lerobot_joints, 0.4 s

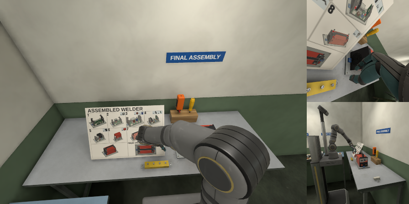R joints -6 7 27 130 -51 60 103, 369 63 127, -18 -20 -96, 74 -67 0, 10, tips 13 23 105, 13 55 105, 5 37 63. Torso joints 583. Base. Camera 24 154 715, 77 -5 -64, -7 -100 0
{"j1.pos": -5.5, "j2.pos": 6.7, "j3.pos": 27.4, "j4.pos": 129.7, "j5.pos": -51.0, "j6.pos": 60.5, "j7.pos": 102.5, "grip.pos": 13, "thumb_x.pos": 12.7, "thumb_y.pos": 23.1, "thumb_z.pos": 104.8, "index_x.pos": 12.7, "index_y.pos": 55.0, "index_z.pos": 105.0, "middle_x.pos": 5.3, "middle_y.pos": 36.5, "middle_z.pos": 62.8, "t1.pos": 582.5, "forward.pos": 0.0, "left.pos": 0.0, "turn_left.pos": 0.0}

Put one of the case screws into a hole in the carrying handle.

{"j1.pos": -11.3, "j2.pos": 20.4, "j3.pos": 27.2, "j4.pos": 131.3, "j5.pos": -56.6, "j6.pos": 62.8, "j7.pos": 118.7, "grip.pos": 13, "thumb_x.pos": 12.8, "thumb_y.pos": 23.1, "thumb_z.pos": 104.9, "index_x.pos": 12.7, "index_y.pos": 55.0, "index_z.pos": 105.0, "middle_x.pos": 5.3, "middle_y.pos": 36.5, "middle_z.pos": 62.9, "t1.pos": 582.6, "forward.pos": 0.0, "left.pos": -0.2, "turn_left.pos": 0.0}
